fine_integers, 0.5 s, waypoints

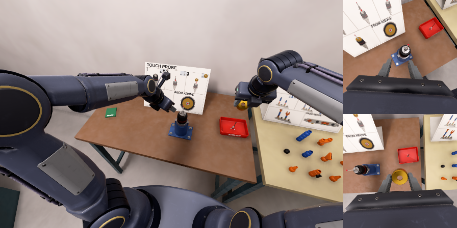R 473 -199 342, 35 -4 -94, -3 -100 3, 45. L 477 101 267, 44 -31 -84, -58 -82 1, 46. Base. Head 10 50. Camera 47 13 743, 63 12 -77, 18 -98 0
47348,-19906,34214,30603,-394,5554,4545,47676,10139,26659,27263,-8628,7918,4649,0,0,0,1814,8798

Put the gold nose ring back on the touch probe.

49469,-9078,32338,30786,4570,3119,3350,45462,21999,26866,27528,-8745,7499,6940,0,-11,0,1814,8798
